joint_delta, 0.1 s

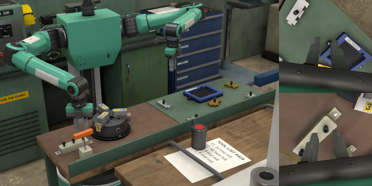R joints 100 38 -111 74 -78 77 -116, 710 -298 78, 0 1 -100, 50 86 1, 26. L joints 113 60 -106 117 -78 89 -88, 501 292 183, -1 0 -100, -59 81 0, 20. Torso joints 638. Camera 2175 -732 937, -82 40 -42, 45 89 -3

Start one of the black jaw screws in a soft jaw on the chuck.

R488497499497495490501500
